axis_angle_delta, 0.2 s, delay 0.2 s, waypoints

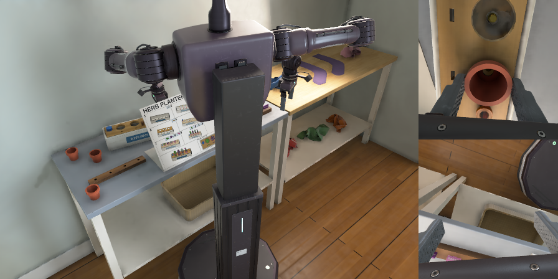R 277 -401 197, 0 0 -100, -70 72 0, 110. L 555 168 102, 0 0 -100, 99 12 0, 55. Base. Camera -915 315 985, 78 -21 -59, -29 -96 -4

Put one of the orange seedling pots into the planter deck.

right position: 0.0 0.0 0.1; rotation: -0.24 -0.33 0.91 0.2
left position: -0.1 0.1 -0.7; rotation: 0.85 0.14 -0.51 0.2; gripper: 4.7
base: 0.0 0.0 0.0
